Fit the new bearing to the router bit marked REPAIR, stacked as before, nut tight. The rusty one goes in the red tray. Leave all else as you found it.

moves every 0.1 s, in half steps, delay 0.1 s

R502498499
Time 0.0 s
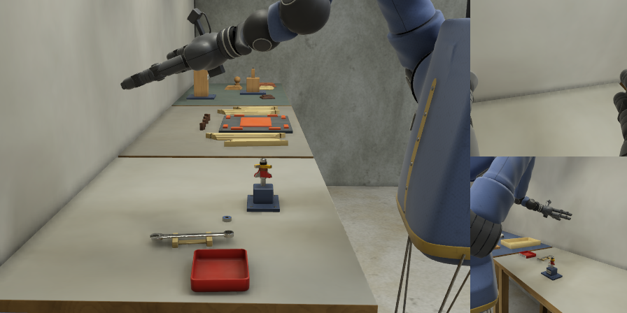C513 R454523545416532544541484590152t500408677i515590678m485590678e552416575

R508496497498498497500e511490509
R517496493494494487500e522478533
R530494487487488477500
R542492484482480469500
R547494483478474464500
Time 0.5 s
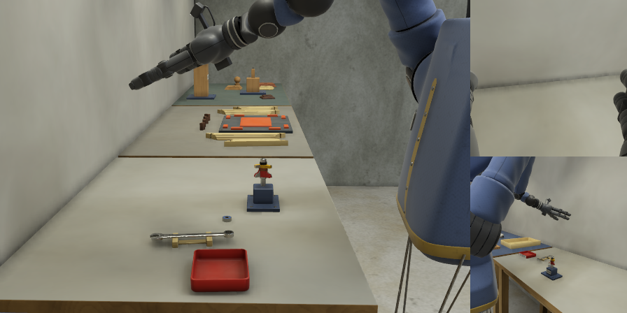C513 R458523543418544536533485593152t500408677i515590678m485590678e555412582

R548494482477472462500
R549492480476470463500
R549492477475468466500e495520666
R551494476473468467500e492534661
R548494478473468470500e487546650
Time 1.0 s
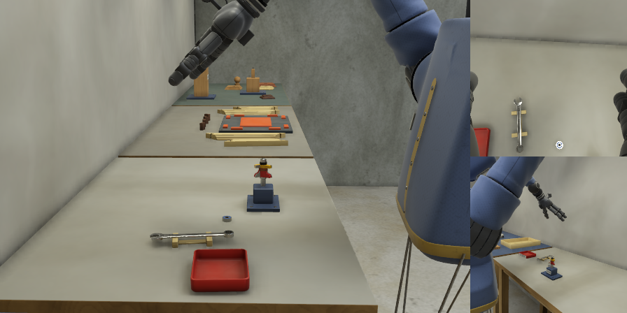C513 R472522538431572503504500600152t500408677i515590678m485590678e556411624

R543494481475470473500e482554639
R535496484480476480500e483550608
R524500486484482487500e486542577
R514498488490488492500
hold
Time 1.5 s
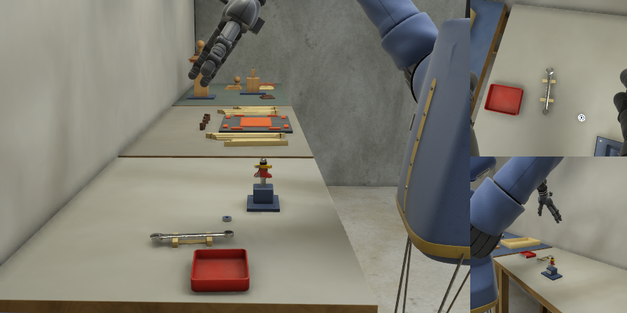C513 R481522533447581476485518597152t500408677i515590678m485590678e554421653

hold
hold
hold
hold
R503498498
R504496495
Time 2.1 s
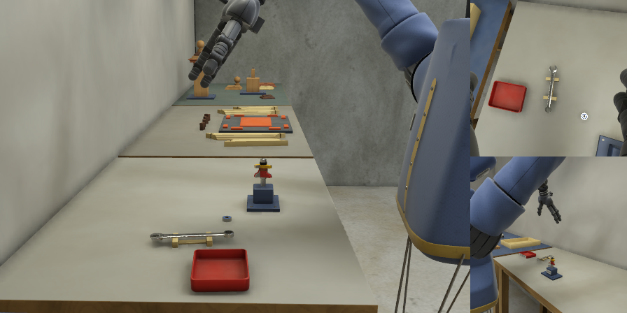C513 R481522533448582475484520597152t500408677i515590678m485590678e553423656

hold
R502498496
hold
hold
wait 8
B498500500
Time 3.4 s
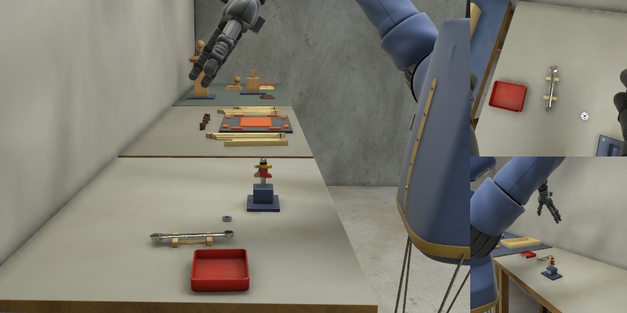C513 R481521533448582475484520597152t500408677i515590678m485590678e553423655

B489500500
B474500500
B461500500
B458500500
B465500500
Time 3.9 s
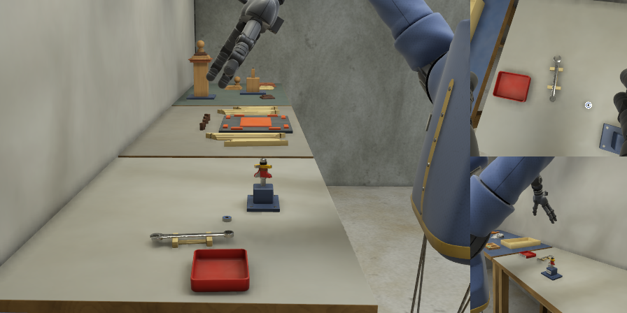C513 R497521530448582475484520597152t500408677i515590678m485590678e569422653

B479500500
hold
hold
hold
hold
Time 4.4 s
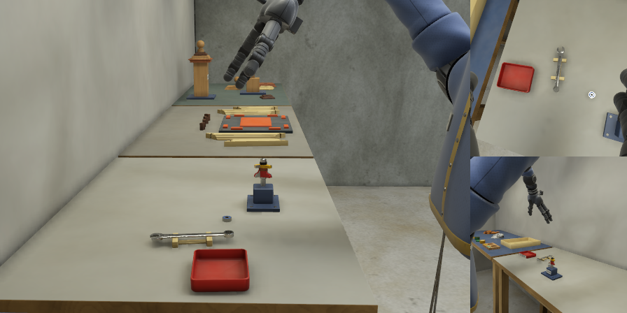C513 R500522530449582475484520597152t500408677i515590678m485590678e573423652

hold
hold
hold
hold
hold
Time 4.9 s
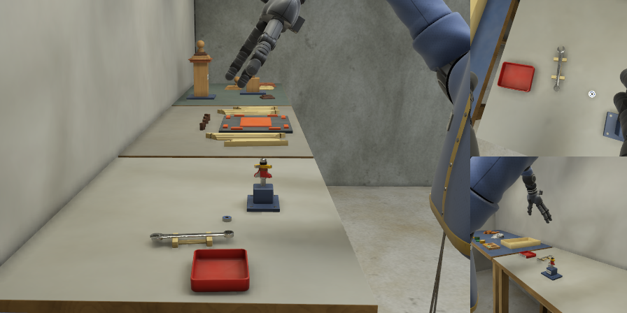C513 R501521530448582475484520597152t500408677i515590678m485590678e573423652

R502498496500502500500t500501500i500499500m500499500
R502504496494508499500t500509500i500491500m500491500
R497512495487520494500t500512500i500488500m500488500
R488526493478536488500t500511500i500489500m500489500
R484538491468552485500t500509499i500490499m500490499
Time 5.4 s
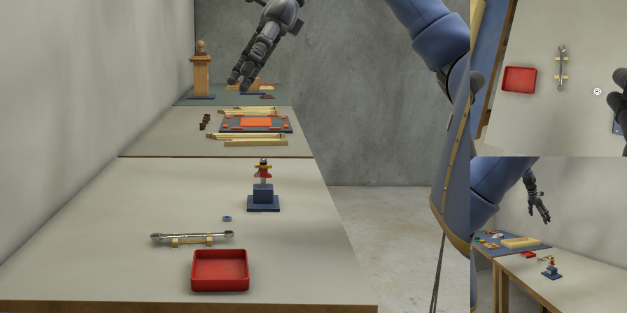C513 R500523529448582475495527596139t500418677i515580679m485580679e571424652

R481546489461564480500t500507500i500489500m500489500e457530493
R481548489457568478500t500506500i500489500m500489500e455532494
R481548489455572479500t500506500i500488500m500488500
R481550489455572479500t500507500i500489500m500489500
R481552489457572478500t500507500i500489500m500489500e448542491
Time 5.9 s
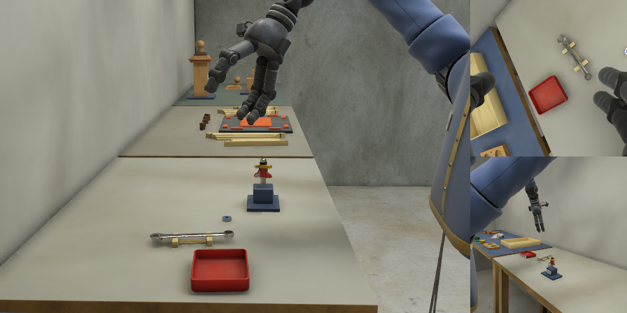C513 R494537527448582475555554564111t500429677i515563678m485563678e559432650

R479552490458572477500t500508500i500488500m500488500e452542489
R478554488460572476500t500509500i500488500m500488500e451546487
R477556487461572473500t500509500i500488495m500488495e448550487
R477556487462572472500t500509500i500488489m500488489e447550482
R475558488467572472500t500509500i500487483m500487483e447552482
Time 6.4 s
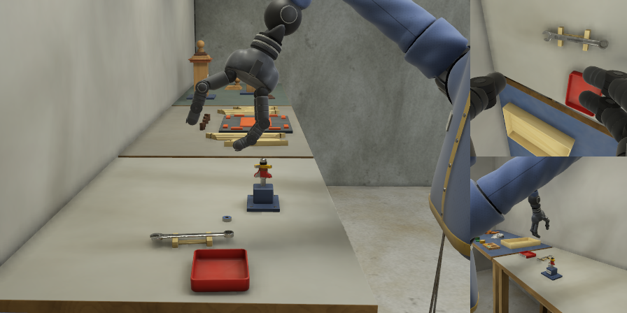C513 R488552525452585477588547491080t500442677i515545676m485545676e546443646

R475560488470574472500t500509500i500489487m500489487e447556478
R474560486473574470500t500511492i500490492m500490492e449558474
R474562486476572468500t500512488i500492498m500492498e450558468
R474562486481570467500t500512483i500495499m500495499e451558466
R474566486490568466500t500512488i500497500m500497500
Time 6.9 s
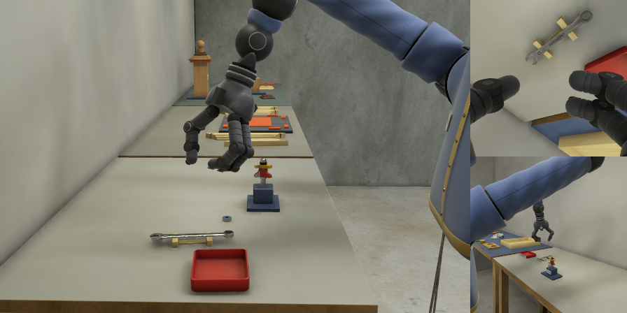C513 R480569522465592483567512427046t500459668i515528660m485528660e532457639

R475566488496564464500t500509493i500498500m500498500
R478562488501558466500t500507498
R482556491505550468500t500499503
R486544490508538473500t500497503i500496499m500497499e472538439
R490534492507528478500t500503500i500500499m500500499e485512441
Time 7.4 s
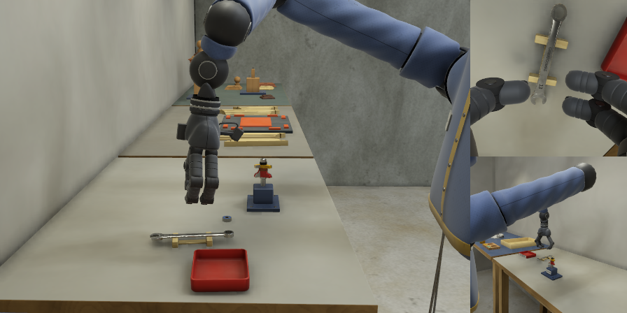C513 R474587520490599495520497402034t500469660i515526660m485526660e520473625

R496524493507518486500t500505498i500501500m500501500e494498451
R495514496506510491500e497496463
R499506498502504496500e498500479
hold
R502498499500500500500
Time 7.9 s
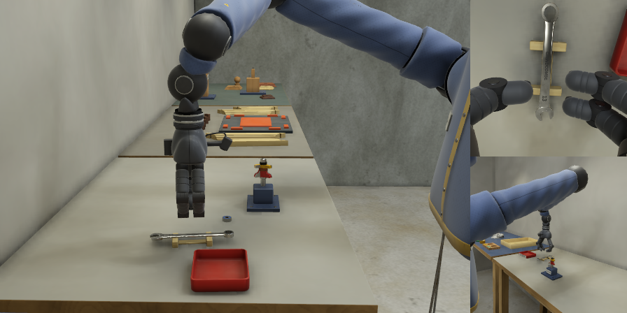C513 R473592519500600500508500400030t500473659i515526660m485526660e518473614

hold
R501500497
R502512499
R501528502
R499546503
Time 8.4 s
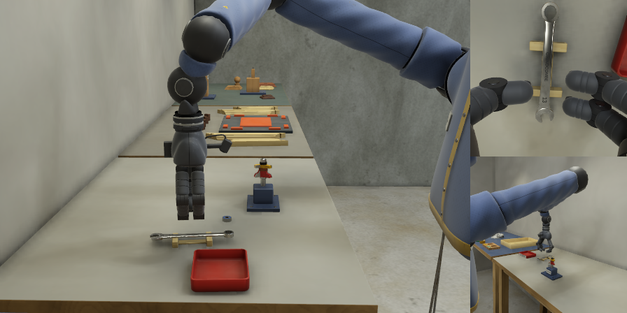C513 R473594519500600500508500400030t500473659i515526660m485526660e518474614

R499554503
R500544500
R501528497e492518496
R502512496
hold
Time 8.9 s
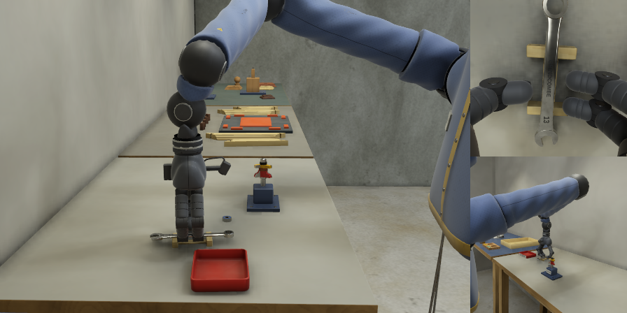C513 R472605520500600500508500400030t500473659i515526660m485526660e514481614

hold
hold
Rt500504500i500496500m500496500
R502498499i500495500m500495500
Rt500504500i500495500m500495500
Rt500503500i500495500m500495500
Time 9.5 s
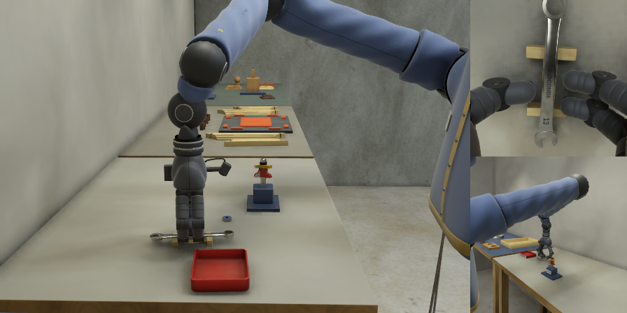C513 R472605520500600500508500400024t500476659i515522660m485522660e514481614

Rt500503500i500495500m500495500
Rt500503500i500495500m500495500
Rt500504499i500495500m500495500
Rt500504499i500495500m500495500
Rt500504500i500495500m500495500
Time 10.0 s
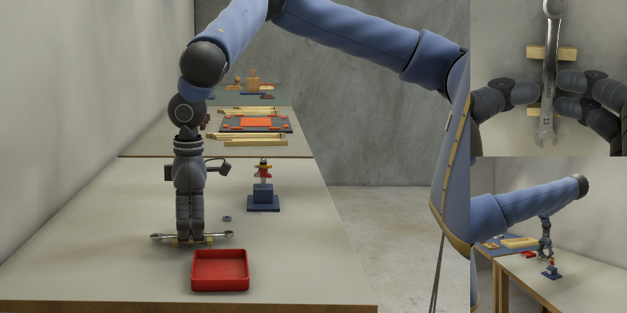C513 R472605520500600500508500400012t500481659i515515660m485515660e514481614

Rt500504500i500495500m500495500
Rt500504500i500495500m500495500
Rt500500499i500499499m500499499
Rt500501499
hold
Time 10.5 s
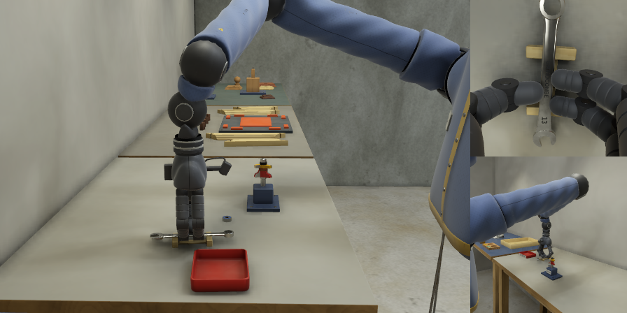C513 R473605520500600500508500400006t500483659i515512660m485512660e515481614

Rt500503499i500498499m500498499
hold
hold
R502496499
hold
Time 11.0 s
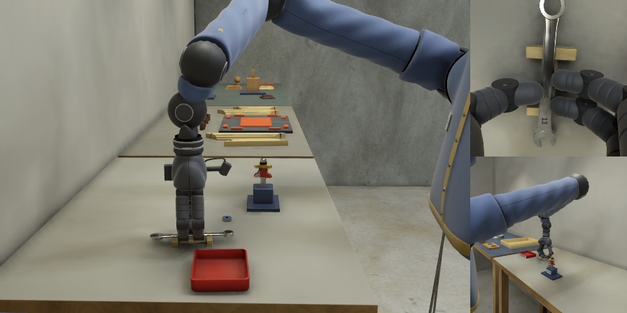C513 R472605520500600500508500400006t500483659i515512660m485512660e514481614

R501494497
R502492496
R502488496
R502486499
R502488499
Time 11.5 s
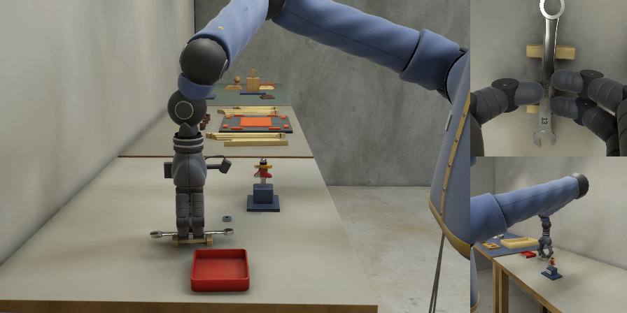C513 R472603520500600500508500400006t500483659i515512660m485512660e515481614

hold
hold
hold
R502480499t500503498i500497499m500497499
R504460507500496500500
R517448537500480500500
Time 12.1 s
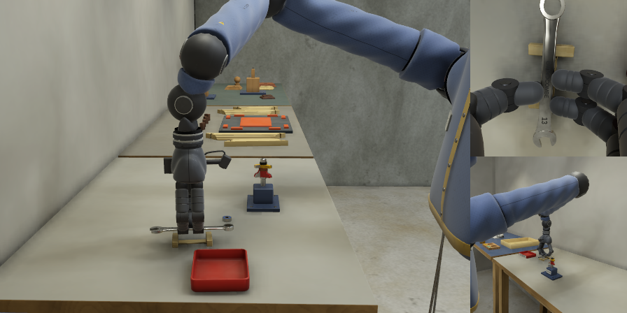C513 R473599521500600500509500400006t500483659i515512660m485512660e516478615

R530448571500464500500e533450567
R539450594500452500500e542444585
R544454603502448499500e546450592
R544458605502446499500e549458595
R544460605501446497500e554458596
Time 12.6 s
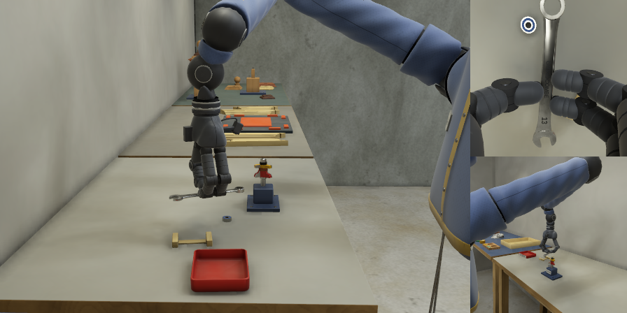C513 R482587542499600500545500411006t500483659i515512660m485512660e525466633

R542460604501446497500e559460593
R544458605502444499500e565462591
R545460607502444499500e569468589
R544462605502446499500e572472587
R545474607502446499500e572480587
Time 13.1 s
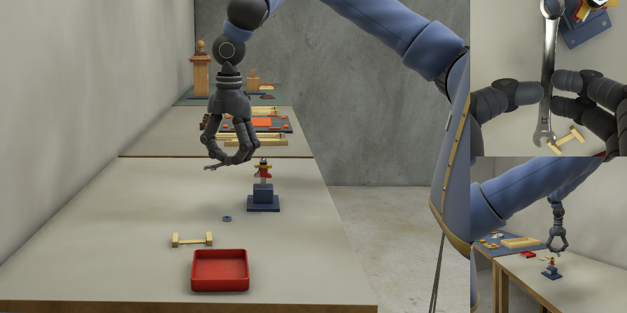C513 R493577571499600499584500445006t500483659i515512660m485512660e543455659

R546484609502444499500e572490587
R544498610502444496500e568500584
R542510604501448497500e565508579
R539516587502454499500
R534514569503462501500
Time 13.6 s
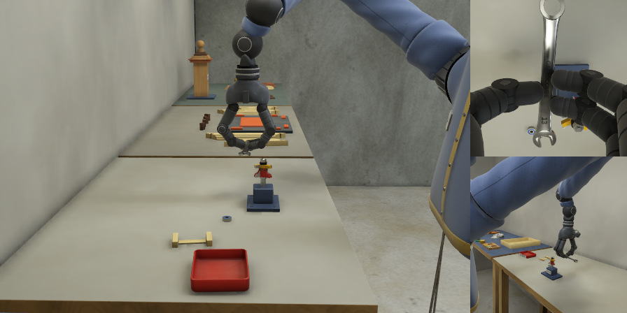C513 R505577601500600499600500492006t500483659i515512660m485512660e563452683

R527510530502476499500
R521504496502488499500
R510500486
hold
hold
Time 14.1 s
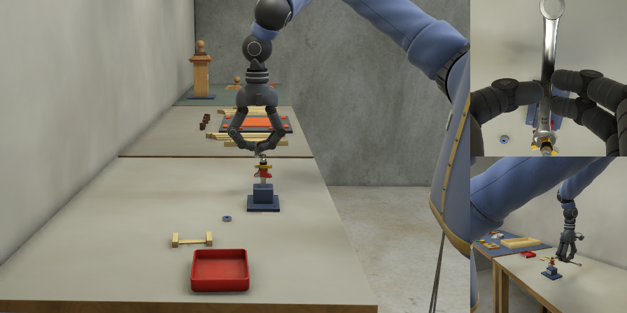C513 R510579606500600500600500509006t500483659i515512660m485512660e569454689

hold
R501482494500502500500
R497470485500506500500
R485472455500520500500e480484466
R470482422502536499500e450486439
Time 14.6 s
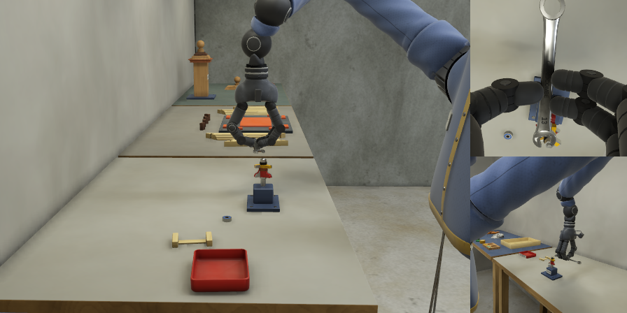C513 R509575604500600500600500505006t500483659i515512660m485512660e569453689

R459490398503548501500e431494421
R456498387501552502500e427504419
R455502386498556501500e426510417
R456506387498556501500e426518417
R458514389499556503500e428526416
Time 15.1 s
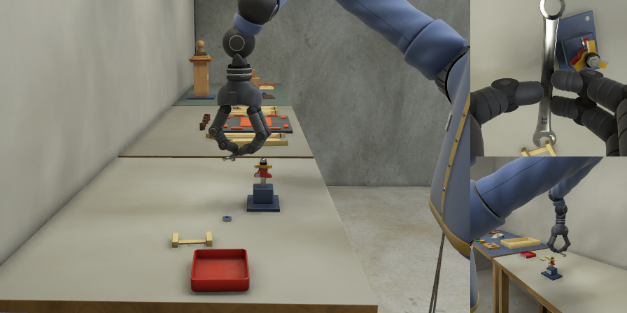C513 R497575576501600501591500459006t500483659i515512660m485512660e551450667

R459526391499556503500e429534415
R457536392498556501500e429542415
R458542393498556501500e432550416
R461550398499556503500e435556416
R462554403499554503500e439562418
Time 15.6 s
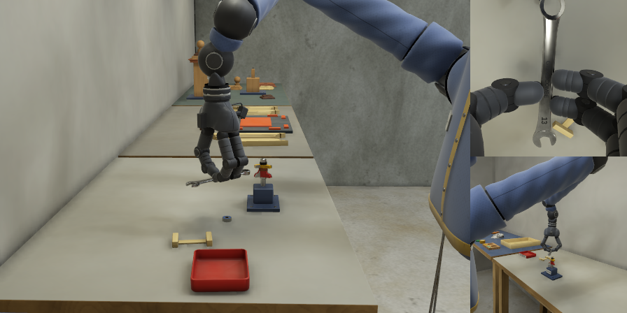C513 R485584547501600501558500418006t500483659i515512660m485512660e532459641

R462556403499554503500e443564418
R464558406499552503500e449568419
R469552420499546503500e459562431
R475546437499536503500e469552446
R486536464499520503500
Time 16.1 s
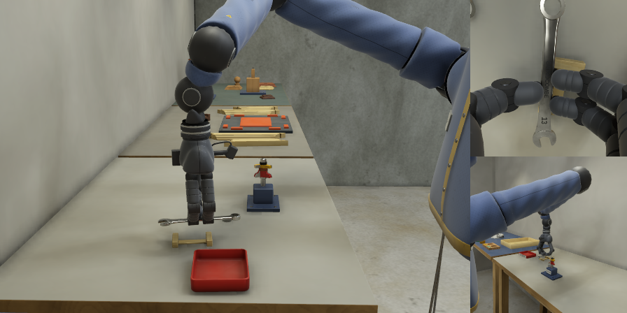C513 R476599523501600501514501401006t500483659i515512660m485512660e518475618

R494528484499508503500
R501514497
R502504499t500505497i500496498m500496498
hold
Rt500506497i500495498m500495498
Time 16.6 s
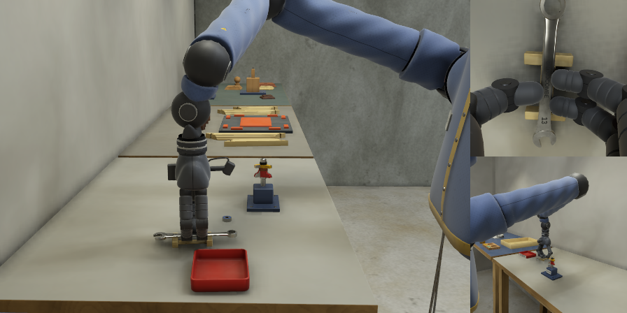C513 R474605519500600500508500400006t500483659i515512660m485512660e515481613

Rt500504498i500496498m500496498
R502496499t500501499i500499499m500499499
Rt500499500i500501500m500501500
R502496499t500498500i500503500m500503500
R502496499t500496500i500504500m500504500
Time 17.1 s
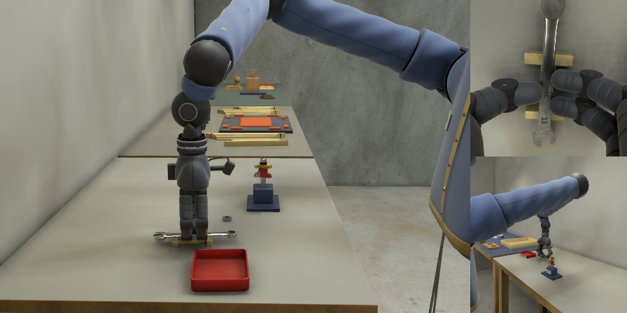C513 R474605519500600500508500400006t500483659i515512660m485512660e515480614

Rt500494500i500508500m500508500
R502494499t500490500i500512500m500512500
R501484497t500493500
R501472497
R499460498
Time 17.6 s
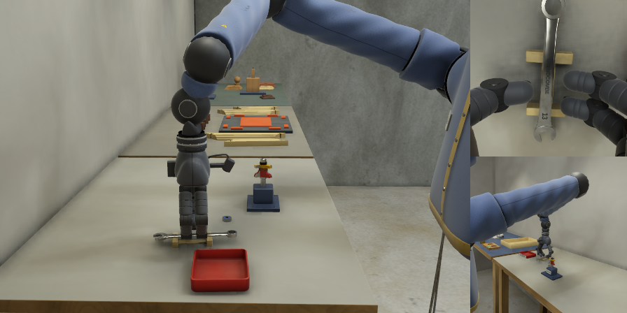C513 R474602520500600500508500400029t500473659i515524660m485524660e515480614

R496456498
R492468498
R489486498
hold
hold
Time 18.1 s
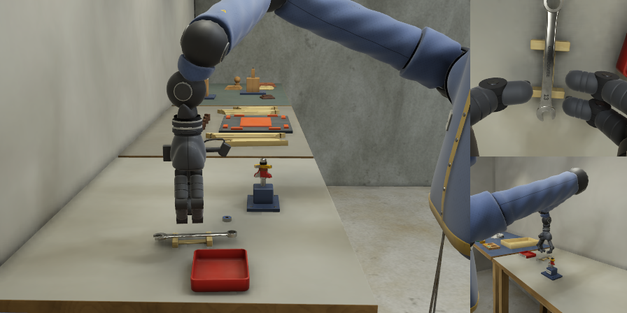C513 R472595520500600500508500400031t500472659i515526661m485526660e517476614

hold
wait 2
R509518499e497510502
R516540502500502500500e492522506
R514546500
R506536498
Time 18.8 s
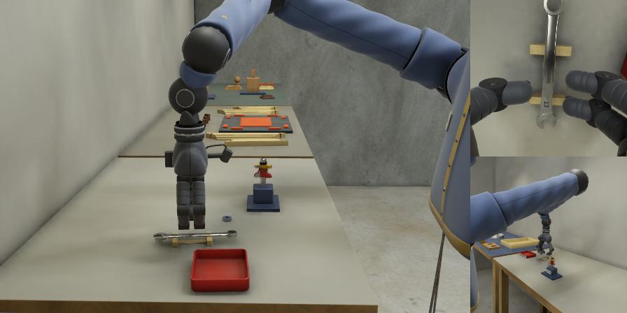C513 R474601520500600500507500400031t500472659i515526661m485526660e516479614

R503522498
hold
hold
hold
Rt500506500i500495500m500495500
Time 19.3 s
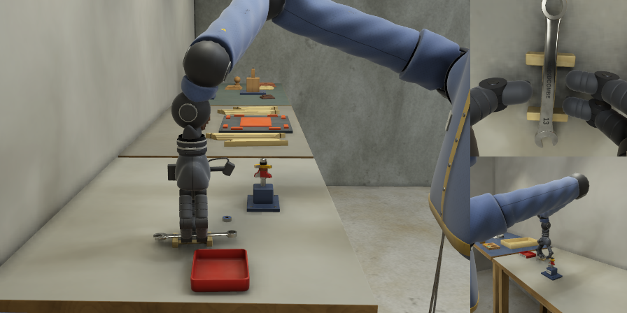C513 R474605520500600500507500400031t500472659i515526661m485526660e515481614

hold
Rt500506500i500494500m500495500
Ri500494500m500494500
Rt500502500i500494500m500495500
Rt500502500i500494500m500494500
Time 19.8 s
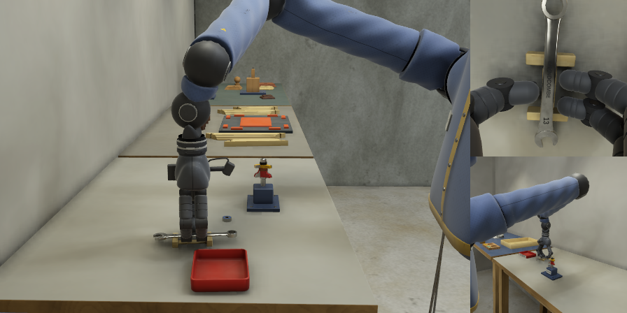C513 R474605520500600500507500400017t500479659i515519661m485519660e515481614

Rt500503500i500494500m500494500
Rt500504500i500494500m500494500
Rt500504500i500494500m500494500
Rt500504499i500494499m500494499
R502498499t500501499i500499499m500499499
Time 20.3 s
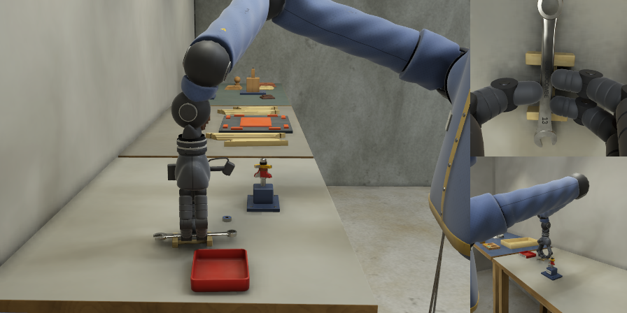C513 R474605520500600500507500400006t500483660i515511661m485511661e515481614

Rt500501498i500499498m500499498
hold
hold
hold
hold
hold
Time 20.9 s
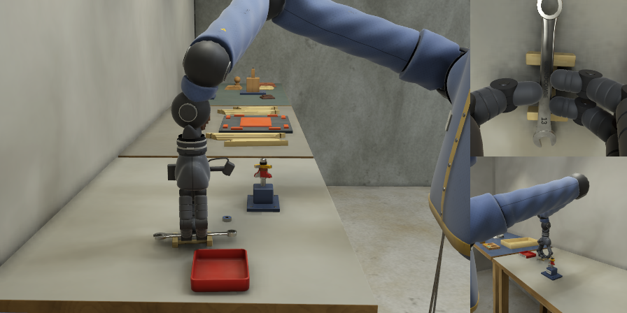C513 R474605520500600500507500400006t500482658i515511660m485511660e515481614

R501494497
R501492497
R503490498
R503488498
R502486499
R502490499
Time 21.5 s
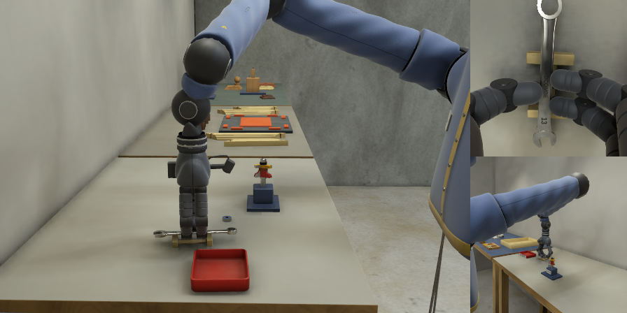C513 R474603520500600500507500400006t500482658i515511660m485511660e515480614

hold
hold
R501494497t500503498i500498499
R501492497m500498499
R502490496i500497499
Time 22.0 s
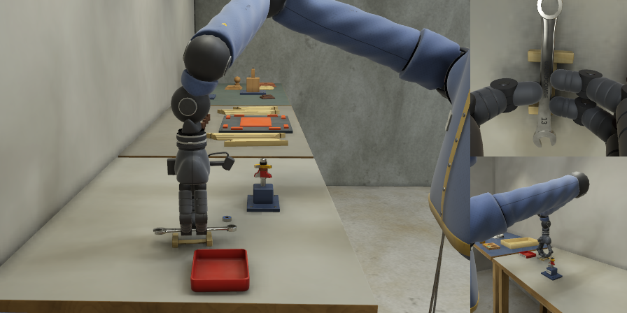C513 R474602520500600500507500400006t500482658i515511660m485512660e515479614

R503488498t500504499
R502488499m500497499
R502488499t500504498
R501488497
R501488497
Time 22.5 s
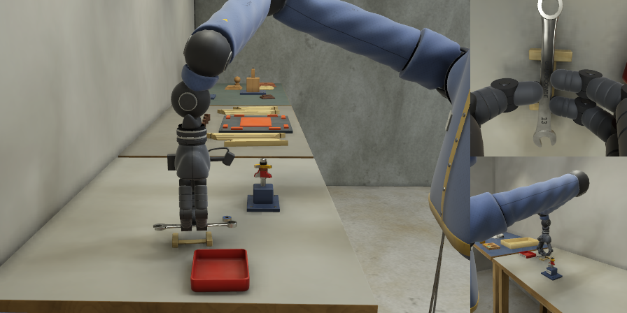C513 R474599520500600500507500400006t500483659i515511660m485512660e516478615

R502492499
R502494499
hold
hold
R501490497
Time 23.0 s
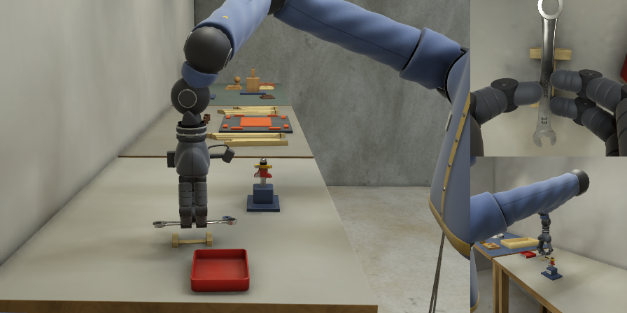C513 R474598520500600500507500400006t500483659i515511660m485512660e516477615

R502482499
R503474498e506486498
R503474498e506486498
R502482496e503492498
hold
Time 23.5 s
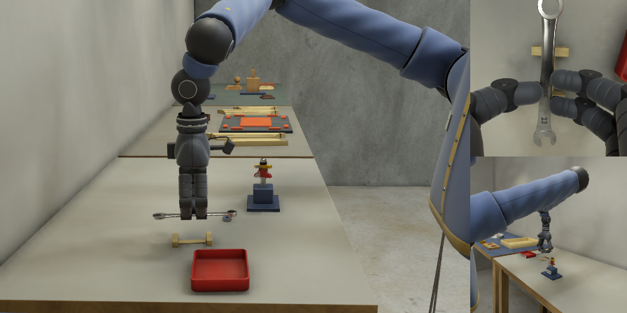C513 R474594520500600500507500400006t500483659i515511660m485512660e518474615

hold
R502498499
R502500499
R502510499
R502524499
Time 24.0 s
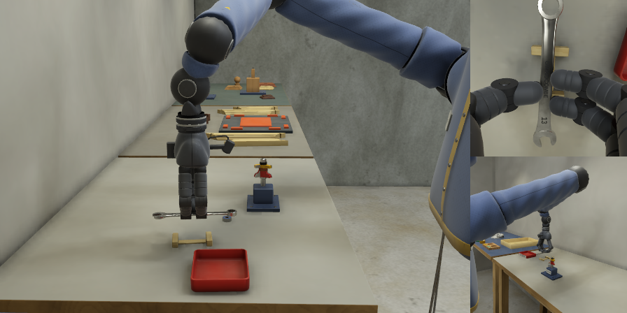C513 R474594520500600500507500400006t500483659i515511660m485512660e518474615

R501538497
R502544496
R502534496
R503522498
R502510499
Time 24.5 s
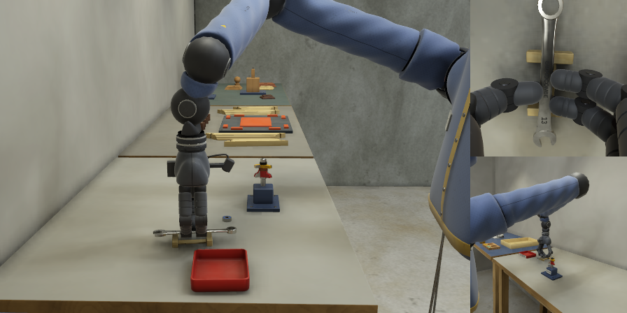C513 R474604520500600500507500400006t500483659i515511660m485512660e515480614

R502500499
hold
hold
Rt500503499i500498499m500498499
Rt500501500i500499500m500499500
Rt500499500i500501500m500501500
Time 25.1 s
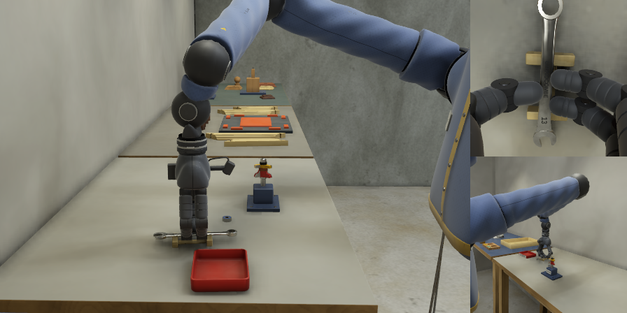C513 R474605520500600500507500400006t500483659i515511661m485512660e515481614

Rt500498500i500502500m500502500
Rt500496500i500504500m500504500
Rt500495500i500508500m500508500
Rt500498500
hold
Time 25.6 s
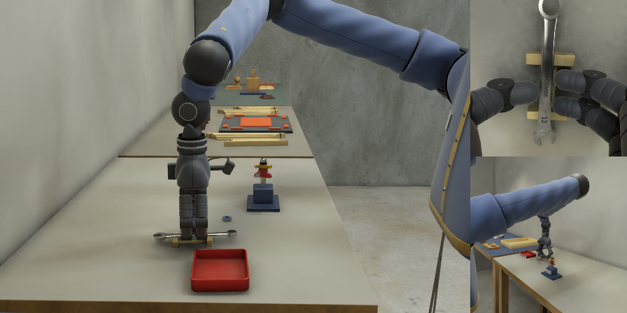C513 R474605520500600500507500400016t500478659i515516661m485517660e515481614

hold
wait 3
Rt500507499i500494499m500494499
hold
R502500499m500495500
Rt500503500i500495500m500495500
